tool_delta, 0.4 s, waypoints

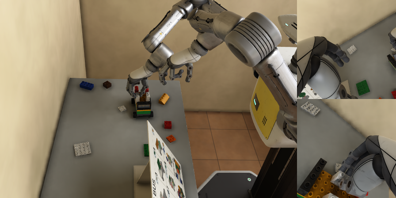R 2 977 1135, 1 100 -2, -99 1 -14, 10, tips 16 35 134, 25 62 135, 8 61 135, -11 46 60. L 146 753 973, 0 100 1, 98 0 19, 75, tips 11 -5 133, 26 -97 135, 7 -96 135, -11 -43 71. Base. Camera 1076, 4 66 75, 100 -6 0

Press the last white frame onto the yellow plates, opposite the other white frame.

R500500500500500500490t502522492i498488495m499489495r500499501 L500499500500500500501t500499500i500500500m500500500r500500500 B500500500
